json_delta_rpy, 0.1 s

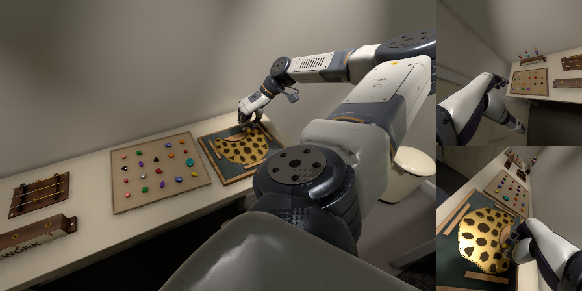R 295 -619 61, 1 0 -100, 70 71 1, 3, tips 15 33 124, 16 58 125, 6 44 71, -10 41 63, -21 39 57. L 568 261 378, 0 0 -100, -100 0 0, 96, tips 15 12 123, 21 -106 124, 4 -106 125, -13 -107 122, -28 -104 102. Head -59 46. Camera 91 -69 566, 36 -60 -72, -86 -51 0

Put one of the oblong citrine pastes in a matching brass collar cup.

{"right": {"position": {"x": -2.9, "y": -2.6, "z": -2.2}, "rotation": {"roll": -0.2, "pitch": 0.0, "yaw": 0.6}, "grip": 0.00}}
